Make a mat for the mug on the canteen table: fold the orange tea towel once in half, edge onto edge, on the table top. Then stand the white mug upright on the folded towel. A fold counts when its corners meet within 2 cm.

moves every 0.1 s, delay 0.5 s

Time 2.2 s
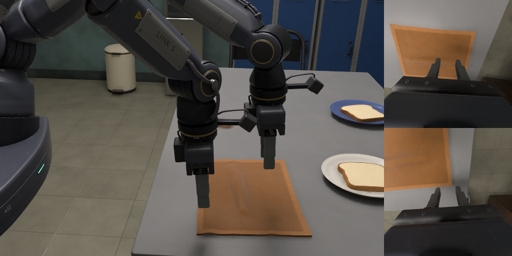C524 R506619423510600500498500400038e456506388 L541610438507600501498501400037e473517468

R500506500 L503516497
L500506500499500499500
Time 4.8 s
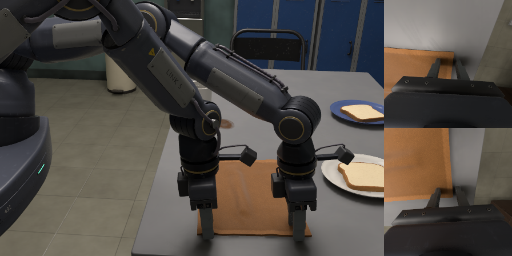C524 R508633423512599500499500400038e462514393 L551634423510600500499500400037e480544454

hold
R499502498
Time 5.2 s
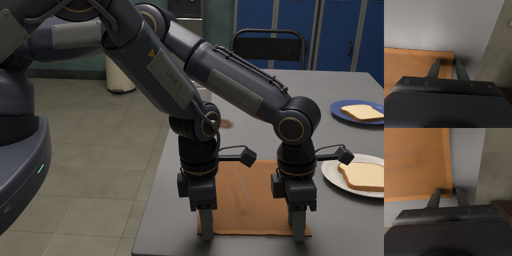C524 R508634423512599500499501400037e462515393 L551634423510599500499500400037e480545454

hold
hold
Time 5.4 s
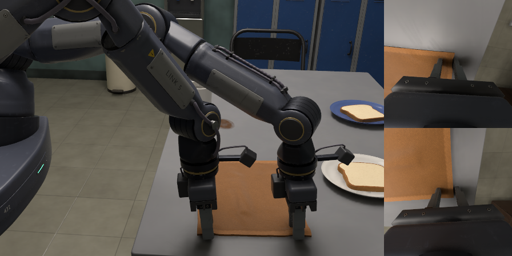C524 R508634424512599501499501400021e462515393 L551634423510599500499501400013e480545454

hold
R499492500 L498493501
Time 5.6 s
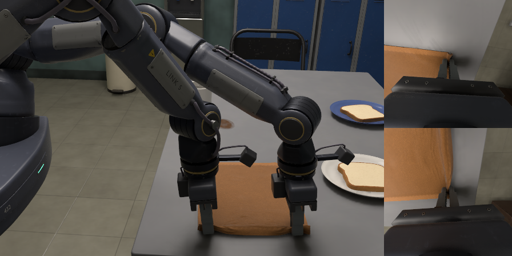C524 R508634424512599501499501400004e462515393 L551634423510599500499500400005e480545454

R499482503499500499500 L498482504
R499471511 L499471510
R499466518500500498500 L499466517
R501466526 L500466527
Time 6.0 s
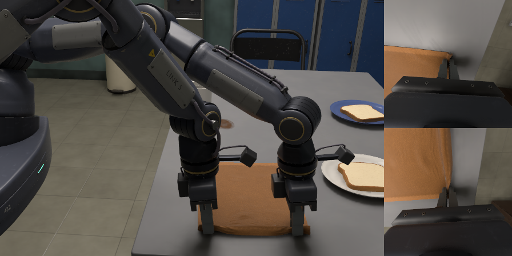C524 R508634423512599501499501400004e462515393 L551634423510599500499500400005e480545454

R501469534500500498500 L500469534
R501475540 L501475539
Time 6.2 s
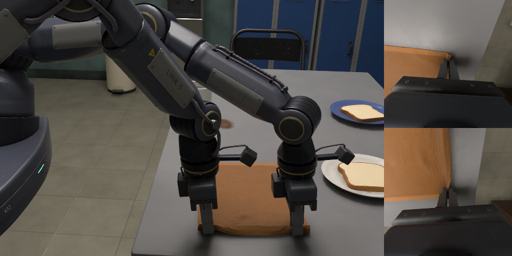C524 R509632423512599500499500400004e460512393 L551632423510600500499500400005e479542455

R501480543500500498500 L501480543
R501487546 L501487546
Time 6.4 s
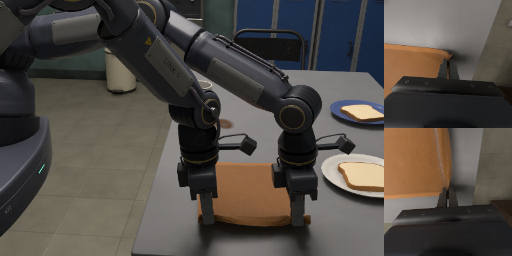C524 R508625426514599500499500400004e457508394 L551625426510599500499500400005e479536458

R501493547500500498500 L501492547
R501501547 L501500546
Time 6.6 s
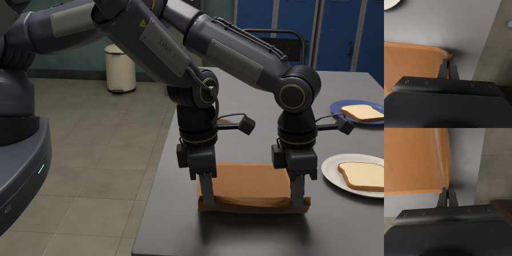C524 R509618432515599500499500400004e455506397 L551618432510599500499500400005e478530463

R501507546501500498500 L501506546
R501515544501500498500 L501514545
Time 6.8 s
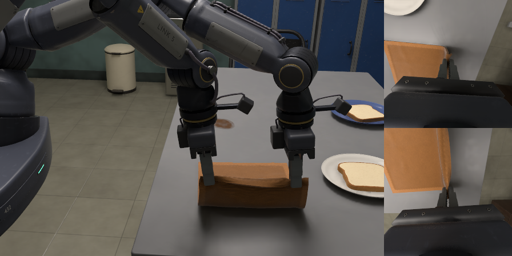C524 R509613441516599500499500400004e453507402 L551614441510599500499500400005e477525469

R501520539 L501520539
R500524531 L500525530
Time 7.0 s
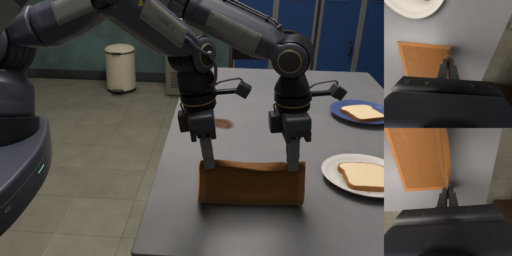C524 R509611452517599499499499400004e452509408 L551611451510600500499500400005e476523475

R500526523 L500526523
R500525515 L500524515
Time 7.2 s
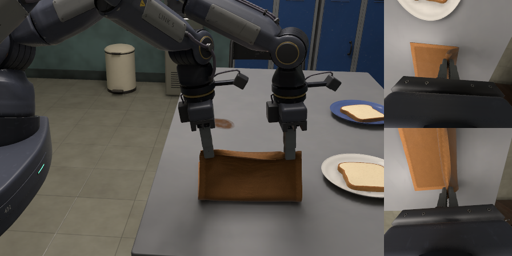C524 R509611462518598499499499400004e452515415 L552612461510600500499500400005e476523481

R500523508 L499522508
R500516503 L499516503
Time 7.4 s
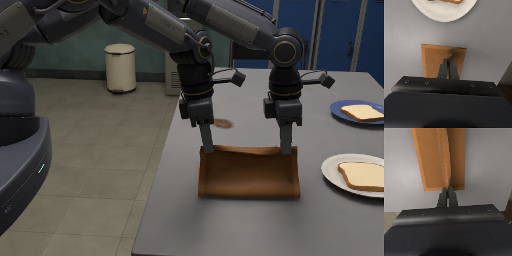C524 R510615471519598499499499400004e452522422 L552615471510600500499500400005e476525486

R499510500500500499540 L499510501500500500540
R499504499500500499540 L500504500
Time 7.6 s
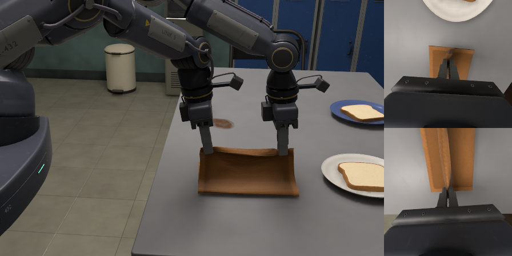C524 R510621478519598499499500400004e452529426 L552621477510600500499500400005e477528488

R498501499500500500540
R499499499501500500540
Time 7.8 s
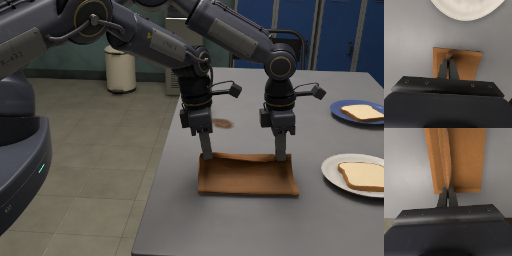C524 R510626481519598499499500400004e453534428 L552627480510600500499500400005e478531489

R499499499501500500529
hold
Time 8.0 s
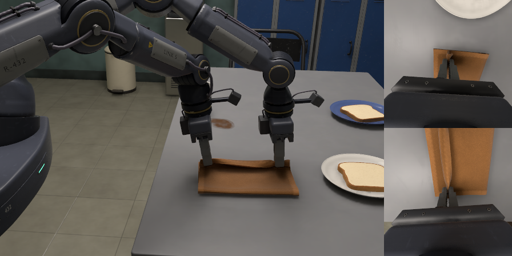C524 R510630481519598500499500400004e453535429 L552630480510600500499500400005e479533489

hold
hold
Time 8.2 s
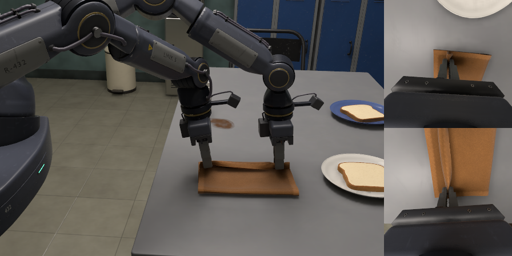C524 R510631481520598499499500400009e453536429 L553631481510600500499500400006e479533489

R499498500 L498497500
R499490503 L499489503
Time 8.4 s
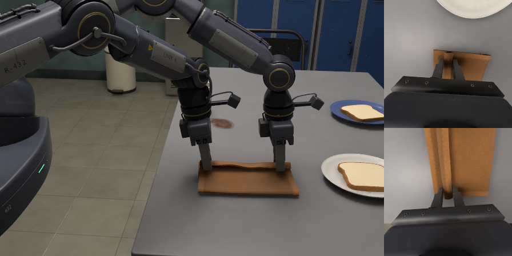C524 R510631481520598500499500400038e453535429 L553631480510600500499500400036e479533489

R499479506 L499479506
R500468508 L499468508
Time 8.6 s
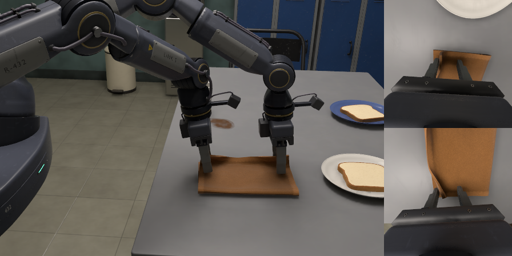C524 R510630481520598500499500400045e453535429 L553631480510600500499500400045e479533489

R499463508 L499463508
R499466506 L500466506
